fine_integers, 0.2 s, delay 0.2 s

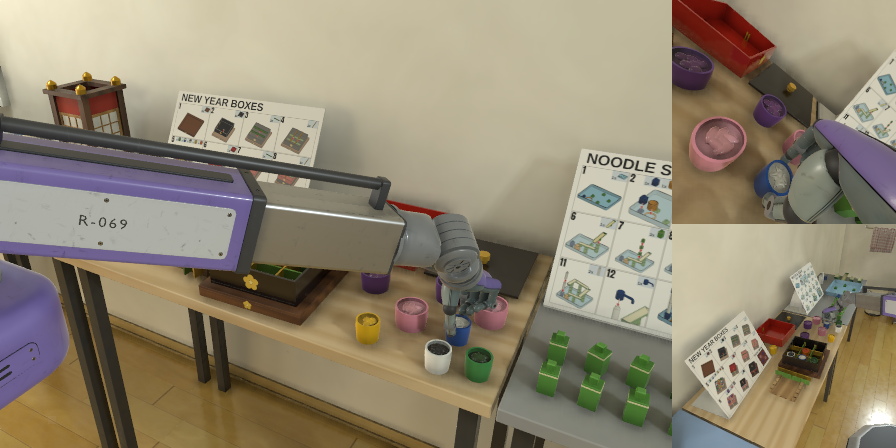R 618 -415 42, -1 0 -100, 99 -12 -1, 21, tips 15 18 122, 15 74 123, 7 36 87, -8 31 78, -18 32 70. Base. Camera -168 -598 619, 79 42 -45, 47 -88 0
61782,-41454,4229,-23502,-20783,80,2114,1530,1846,12228,1513,7352,12321,672,3569,8651,-833,3095,7831,-1812,3212,7001,0,0,0

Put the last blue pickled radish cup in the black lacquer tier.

61864,-40379,7697,-23641,-20620,77,429,1565,2653,12064,1591,6499,12254,677,3284,8046,-827,2956,7228,-1659,3056,6391,2,24,0
